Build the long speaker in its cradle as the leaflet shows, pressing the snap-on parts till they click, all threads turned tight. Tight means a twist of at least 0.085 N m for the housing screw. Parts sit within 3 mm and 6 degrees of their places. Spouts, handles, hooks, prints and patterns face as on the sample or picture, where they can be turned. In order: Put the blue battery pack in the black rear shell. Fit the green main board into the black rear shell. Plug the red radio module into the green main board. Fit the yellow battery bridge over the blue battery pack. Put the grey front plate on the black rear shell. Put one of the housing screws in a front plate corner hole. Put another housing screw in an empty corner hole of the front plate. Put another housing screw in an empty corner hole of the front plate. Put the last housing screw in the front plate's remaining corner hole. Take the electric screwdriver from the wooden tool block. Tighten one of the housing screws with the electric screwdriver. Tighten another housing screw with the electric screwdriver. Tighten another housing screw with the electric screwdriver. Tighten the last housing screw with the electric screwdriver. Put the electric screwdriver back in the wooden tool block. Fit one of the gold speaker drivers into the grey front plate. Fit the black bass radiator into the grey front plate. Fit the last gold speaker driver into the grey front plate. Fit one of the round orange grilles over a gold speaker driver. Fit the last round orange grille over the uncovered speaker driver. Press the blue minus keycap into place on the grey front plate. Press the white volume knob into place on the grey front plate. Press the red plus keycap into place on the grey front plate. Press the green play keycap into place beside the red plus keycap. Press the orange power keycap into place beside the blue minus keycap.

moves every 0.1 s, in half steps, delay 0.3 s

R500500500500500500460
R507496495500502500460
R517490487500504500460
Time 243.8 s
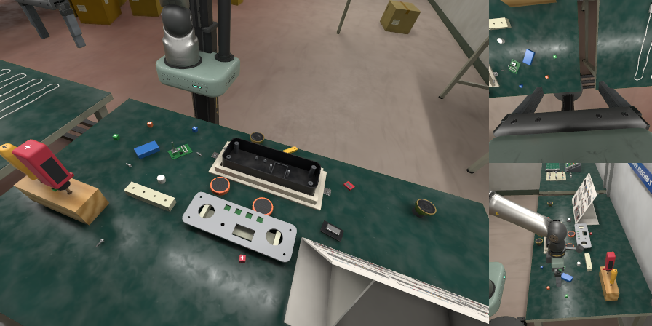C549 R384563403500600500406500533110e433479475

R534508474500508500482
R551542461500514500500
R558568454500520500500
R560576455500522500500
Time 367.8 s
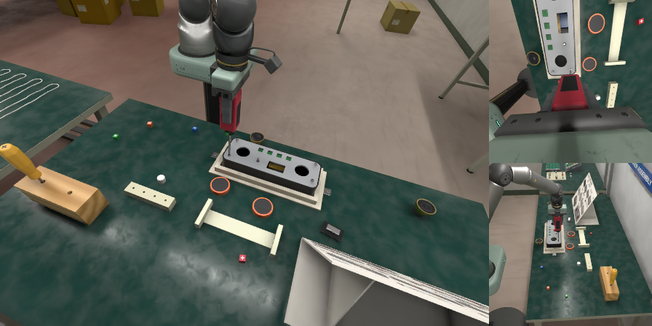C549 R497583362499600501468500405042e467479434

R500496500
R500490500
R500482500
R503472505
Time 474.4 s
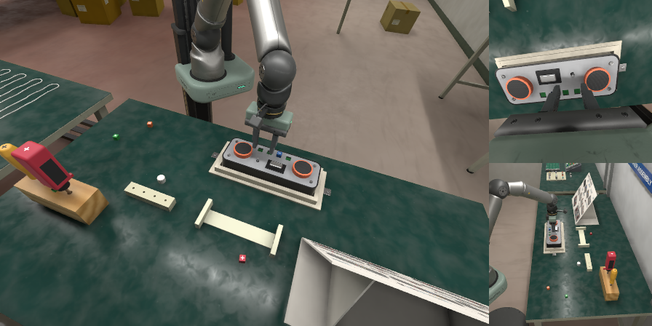C549 R515610361500600499408500539040e494508438

R392504479500508500500
R392504479502510500500
R392504479502510500500
R390504478500508500500
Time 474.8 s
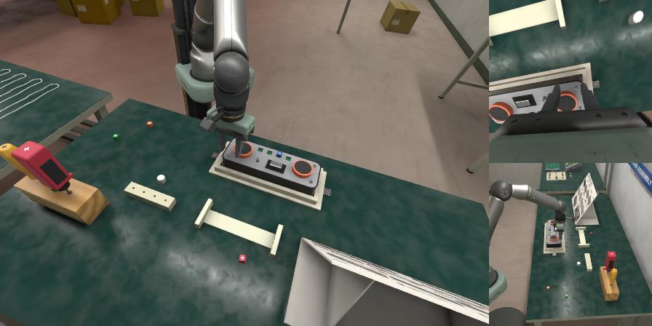C549 R491611356500600499411501545040e485507434

R390506480500508502500
R394512479500508502500
R398520480500508500500
R412536483500508500500
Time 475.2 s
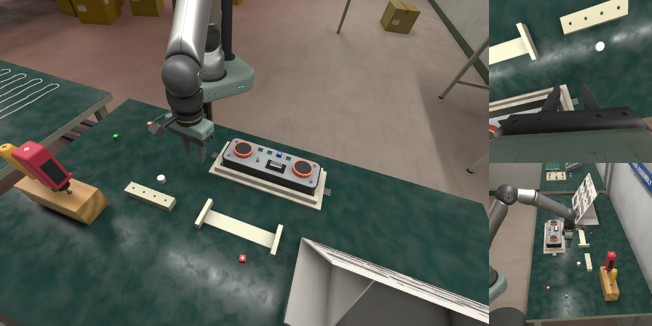C549 R467612351500600500414500551040e477509429

R439554488498506500500
R469554494498504500500
R488536498e503518482
R500518498e508510491
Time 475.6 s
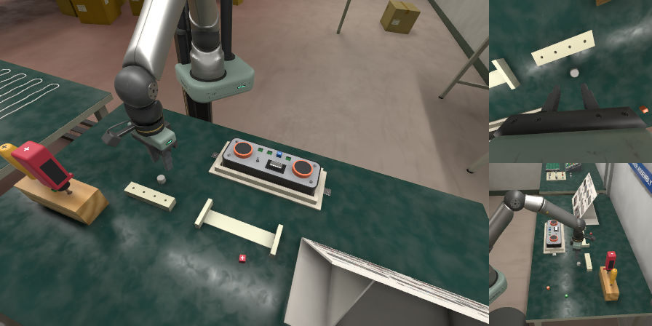C549 R448620347500600500417500556040e469515422

R502506500
hold
hold
hold
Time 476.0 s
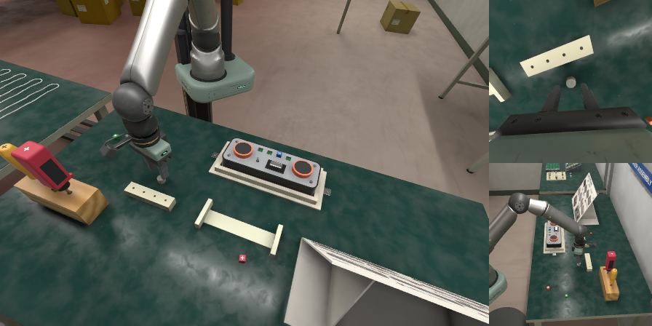C549 R447625347500600500417501556040e469517420

hold
R500516498
R498530498
R498534500
R498530502
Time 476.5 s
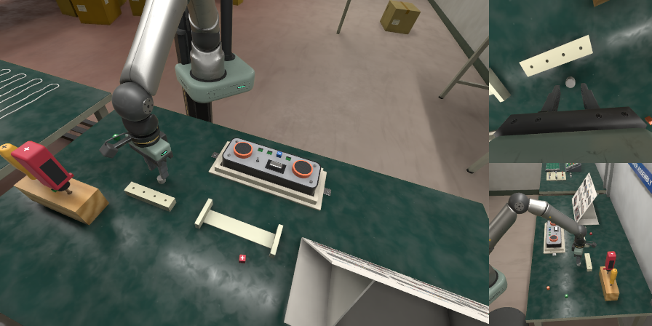C549 R447626347500600500417501556040e469518419

R500524500
R500518500
hold
R500502500
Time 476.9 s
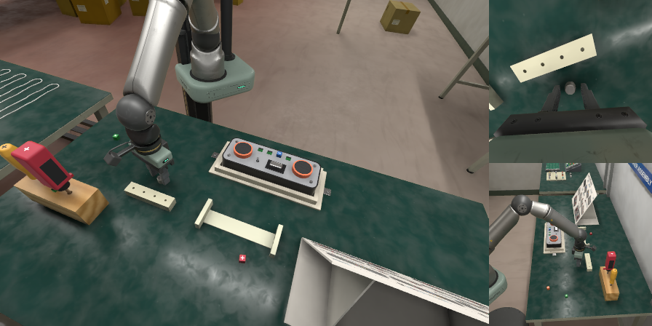C549 R447633347500600500417501556040e468521417

hold
hold
R500500500500500500460
hold
hold
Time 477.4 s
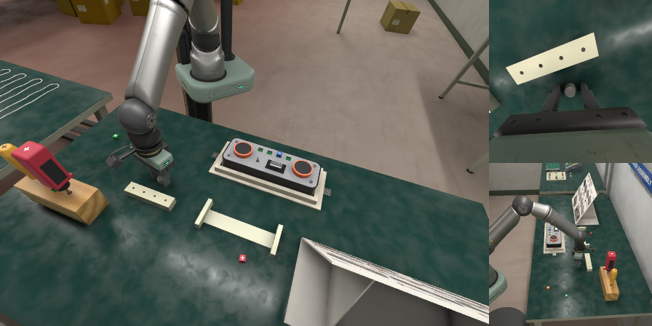C549 R447634347500600500417501556040e468521416

hold
R500488500
R502466500
R514440503
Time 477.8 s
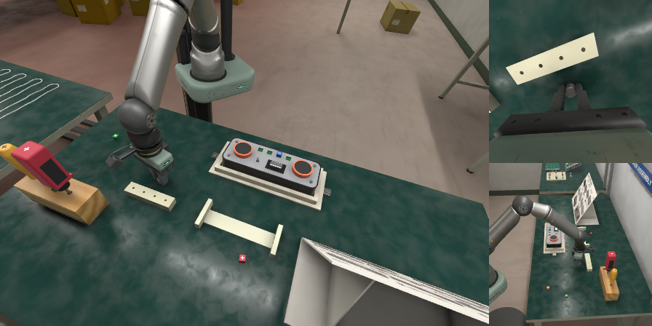C549 R447634347500600500417501556021e468521416

R536424505
R561428510
R585448513
R599468515502502500500
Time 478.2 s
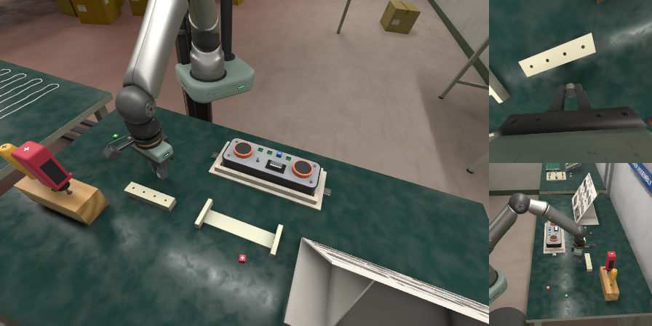C549 R450622347500600499417501556021e471516422

R603478516
R603484516
R605486515500500500500
R605488515
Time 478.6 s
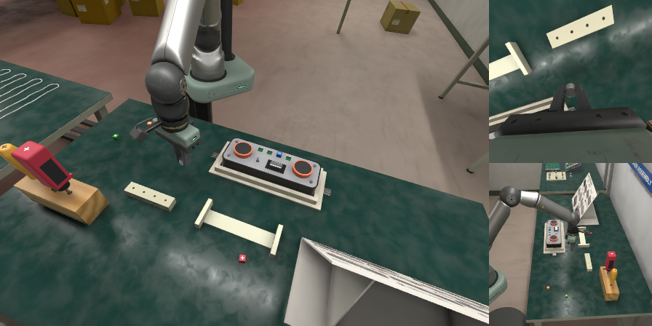C549 R471614351500600500418500557021e480510429

R605486517
R605486517
R607488515
R597498515500502500500
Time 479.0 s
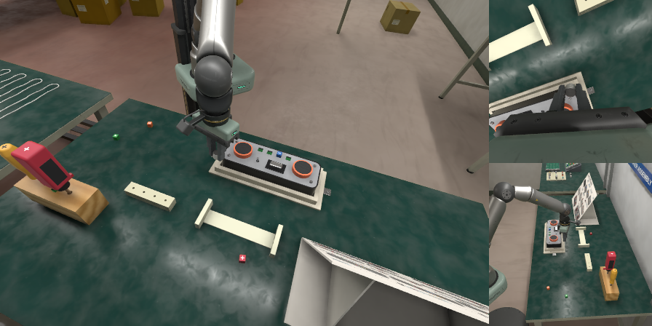C549 R494611354500600500418500557021e489509434

R581510512
R553520509
R522524504
R504518501
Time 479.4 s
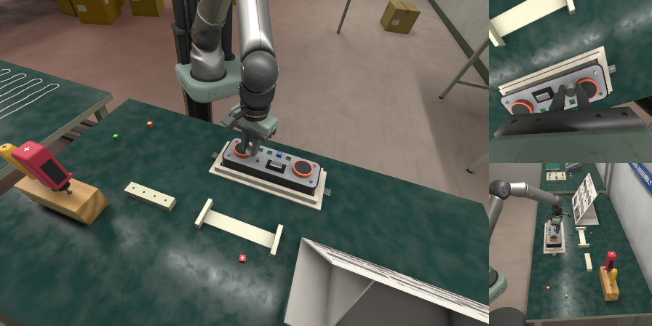C549 R515610358500600500418500558021e497510436

hold
hold
hold
hold
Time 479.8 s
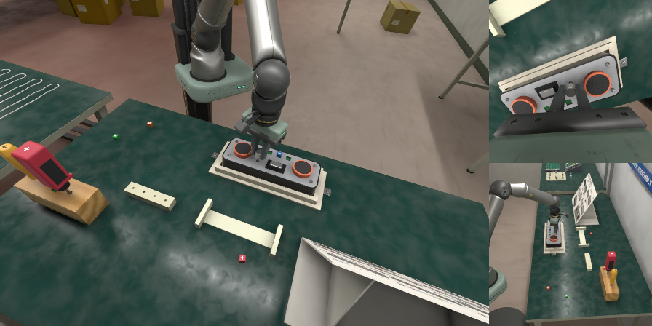C549 R518614358500600500418500558021e499511435

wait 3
R500504500
R498506500
R498508500
R500508500
R500510500
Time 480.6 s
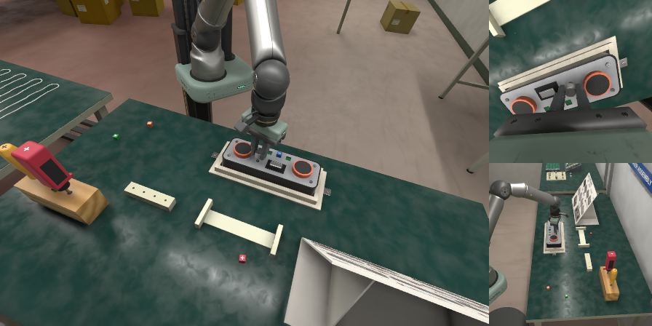C549 R517614358500600500418500558021e499511435

R500510500
R500510498
R500510500
R500510500
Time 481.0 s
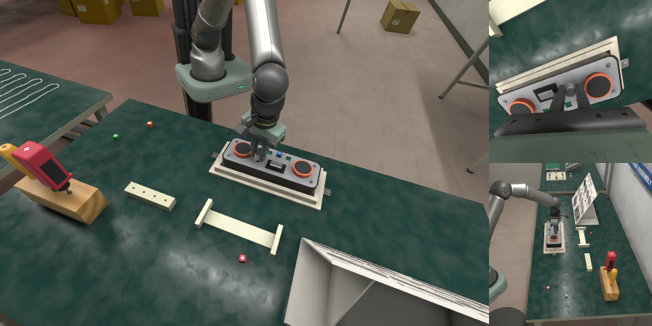C549 R517616358500600500418500558021e499512435

R500508500
R500508500
R500512500
R500516500
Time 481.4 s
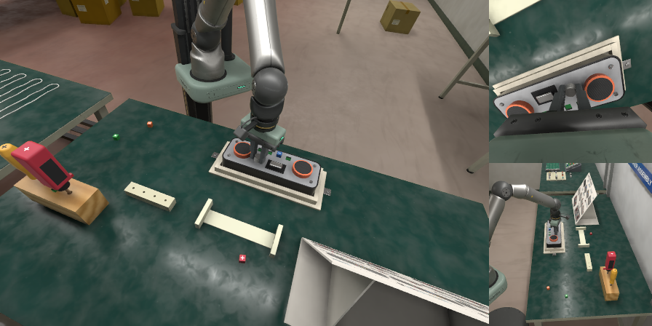C549 R517618358500600500418500558021e500513434

R500520500
R500522500
R500518500
R500512500
R500504500
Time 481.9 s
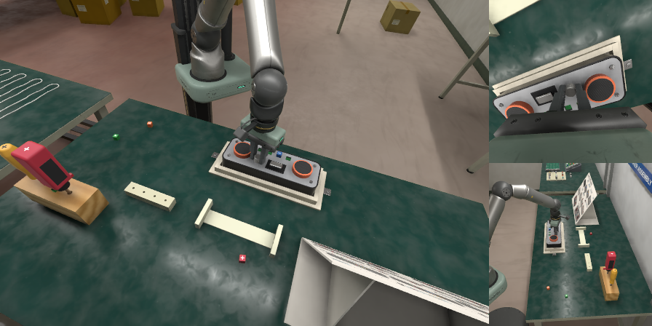C549 R517618358500600500418500558021e500513434

R500502500
R500500500
hold
R500498500
hold
hold
R500500500500500500510
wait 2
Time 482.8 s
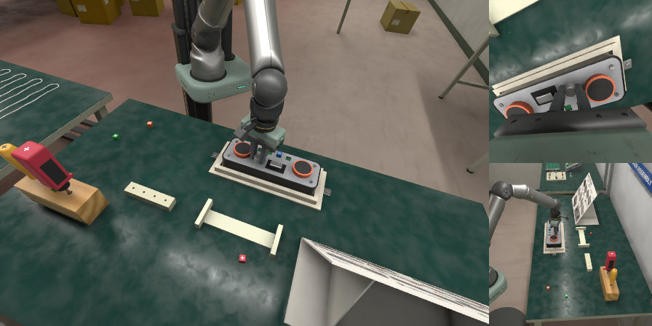C549 R517618358500600500418500558021e500513434

hold
R500496500
R500478500
R499460494498498500500
R495456464495492503500
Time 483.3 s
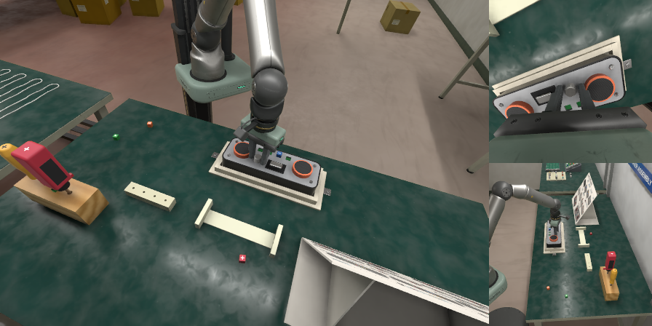C549 R517618358500600500418500558031e499513434

R487462430493486507500
R484480407490482508500
R483496401486480507500
R484506397484478507500
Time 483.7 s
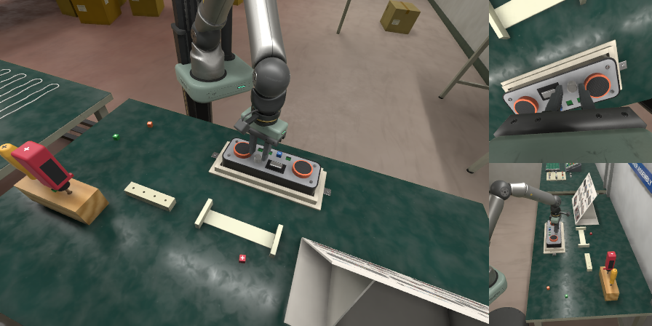C549 R517610353498600497416500554031e499513433

R484506397484476507500
R486508395485476505500
R486508395483476505500
R484508395481476504500
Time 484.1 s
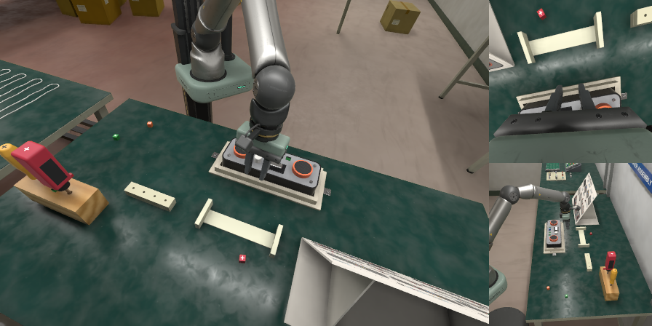C549 R513609328494599486408499538031e499525421

R486512397481476504500
R487528402483478503500
R490546415485480501500
R493556442487484502500
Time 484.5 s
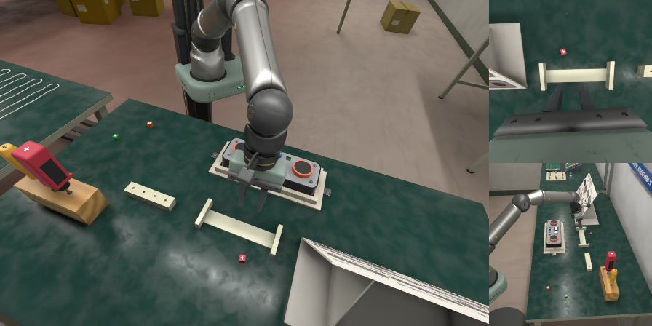C549 R510610308494596474403500523031e495540409

R498556471490488500500
R502538488
R501522496
R500508500
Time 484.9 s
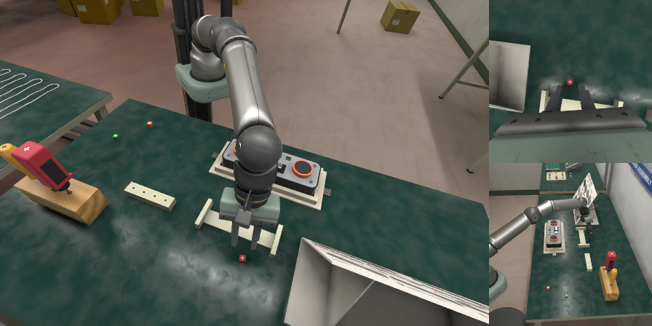C549 R508622293497593464400500509031e492555402

hold
hold
hold
hold
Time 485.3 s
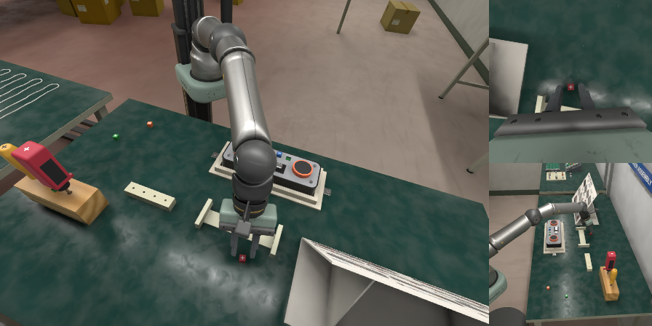C549 R508625292497593463400500508031e492556402

R500514498500502502503
R500528498500504502500
R500532500
R500524500
R500520500
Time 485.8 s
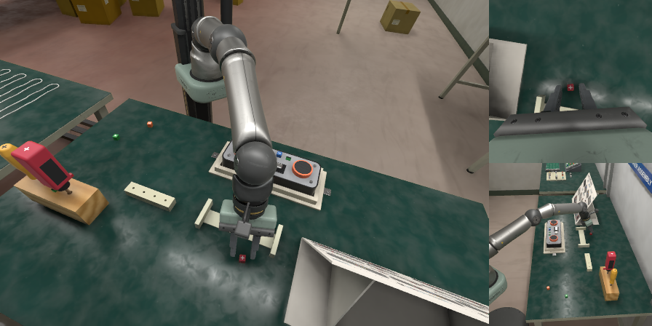C549 R508628292496593463400500510034e493558401

R500516500
hold
R500502500
hold
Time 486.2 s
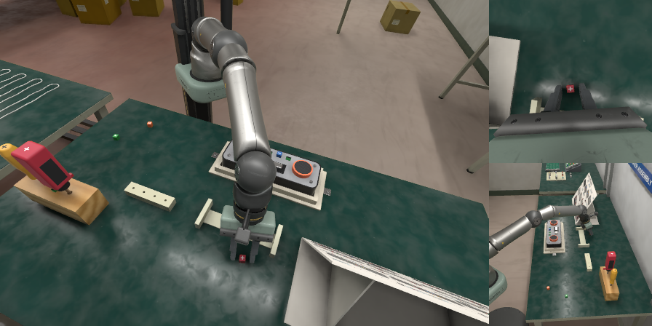C549 R508632292496593463401500510034e493560401

hold
R500500500500500500466
hold
hold
hold
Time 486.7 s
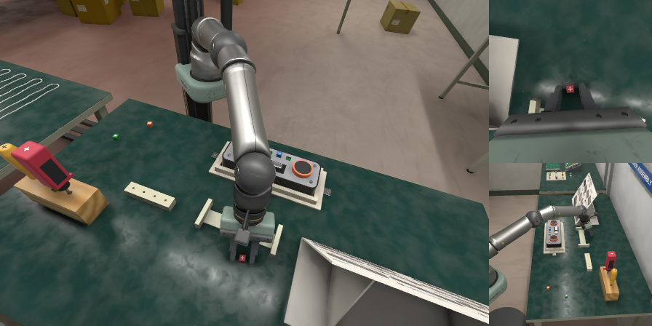C549 R508632292496593463401500510028e493560401

R500488500
R500468502500502500500
R502444513500504500500
R506428532500506500500
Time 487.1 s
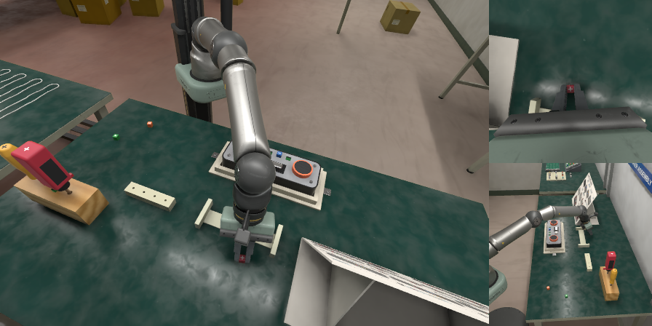C549 R508632292496593463401500510014e493560401

R511430557500506500500
R513448580500508500500
R514470594500508500500
R517484599502508500500
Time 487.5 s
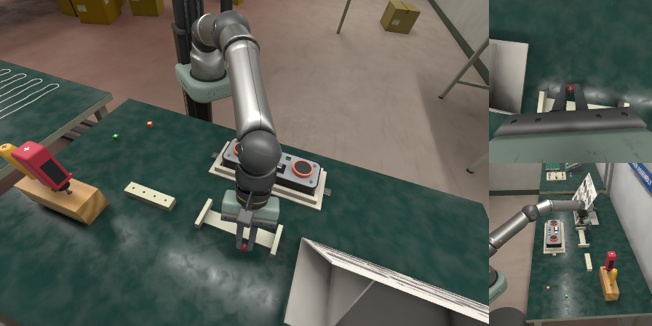C549 R509618299495593463401500514014e495544407

R515492601502510500500
R515494601502510500500
R515492601502510500500
R517494601502510500500
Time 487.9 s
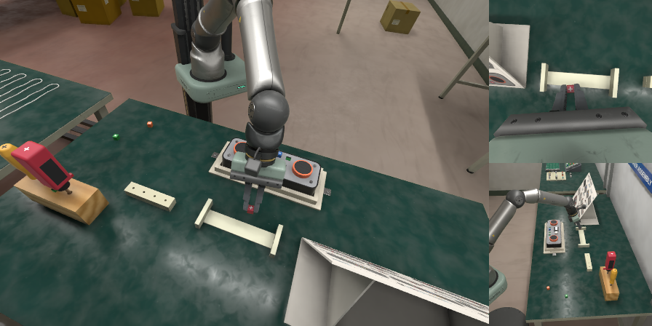C549 R512613320493592463402500520014e501523424

R517494601502510500500
R517492601500510500500
R515494601500508502500
R517496601502508502500
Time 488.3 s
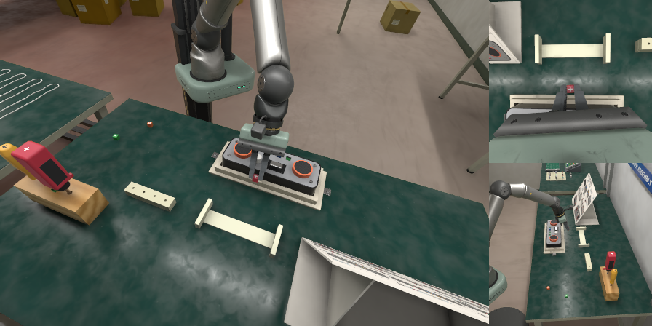C549 R516611342490593464404501527014e504511440

R515504591502508500500
R512516574
R507524548502502500500
R504524521502502500500
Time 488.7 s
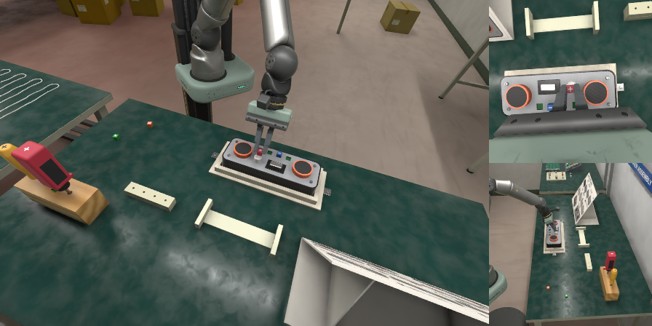C549 R519611364488593464406500533014e506503455

R501518504
hold
hold
hold
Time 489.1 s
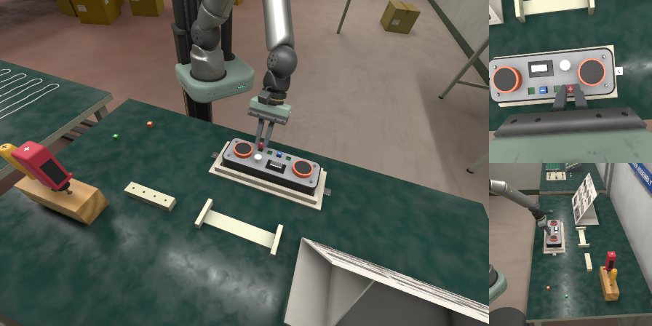C549 R520616370487593465406500535014e508503458

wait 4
R500504500
R500506500
R500508500
R500508500
